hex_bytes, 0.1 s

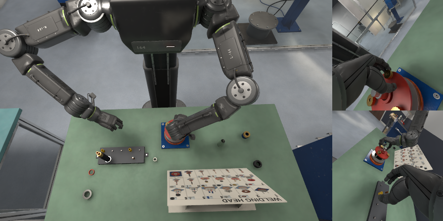R -262 731 305, 0 100 0, 97 0 -24, 37, tips 12 15 105, 20 64 105, 5 64 106, -9 34 55, -18 33 50. L 67 820 334, 0 100 1, -31 1 -95, 35, tips 13 -16 104, 20 -63 105, 6 -65 106, -8 -34 56, -18 -33 50. Base. Camera 936, -2 89 46, 100 2 0

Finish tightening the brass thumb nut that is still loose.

8008008008008008008B68008008008008008008008008008008008008008008008027F5801800800800C0080181A800800800800800800800800800800800800800800800800
